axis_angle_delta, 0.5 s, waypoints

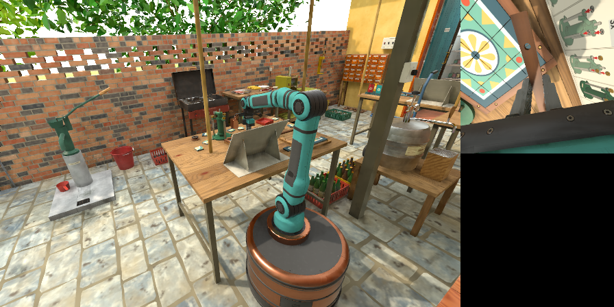R 541 -72 134, 0 1 -100, -96 27 0, 19. Base. Camera -573 795 697, 75 -48 -45, -55 -83 -5

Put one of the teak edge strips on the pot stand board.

position: -4.3 -16.2 0.2; rotation: -0.02 0.01 -1.00 49.9; gripper: 1.0
